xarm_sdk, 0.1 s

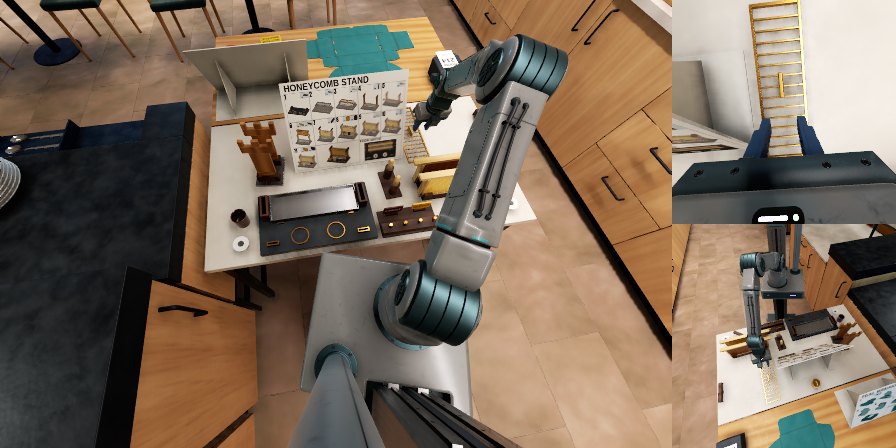R 728 -56 895, 25 8 -97, 29 -96 0, 34. Base. Head 8 66. Camera -17 159 1598, 40 6 -91, 14 -99 0
arm.set_servo_cartesian([728.3, -55.6, 895.4, -179.8, -15.0, 16.9])
arm.set_gripper_position(261)
base.move(0.0, 0.0, 0.0)
head.move(8.0, 65.9)

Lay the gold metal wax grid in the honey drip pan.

arm.set_servo_cartesian([757.8, -46.3, 881.5, -179.9, -15.2, 16.9])
head.move(7.8, 65.8)
